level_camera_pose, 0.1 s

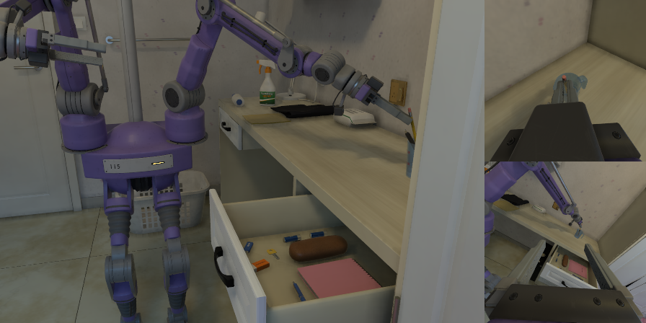R -317 50 899, 91 19 36, 41 -36 -84, 80. L 413 217 975, 79 51 -34, -39 0 -92, 6. Camera 554, 0 32 95, 100 1 0
R421512475591519536541464416080 L603554494579551466461500408006

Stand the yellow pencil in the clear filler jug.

L604556494579551466461500408030
